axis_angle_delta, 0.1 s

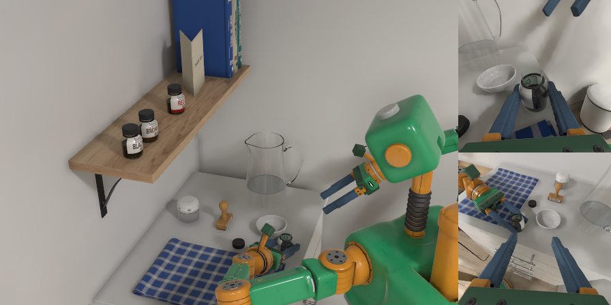R 365 7 133, 36 70 -62, 88 -47 -2, 60. L 370 121 32, 50 -81 -32, -86 -52 -3, 42. Camera -731 783 1021, 80 -36 -49, -43 -90 -2

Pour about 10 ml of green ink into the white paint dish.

right position: 0.0 0.0 0.0
left position: 0.6 0.0 2.7; rotation: 0.20 -0.98 0.00 1.7; gripper: 3.3
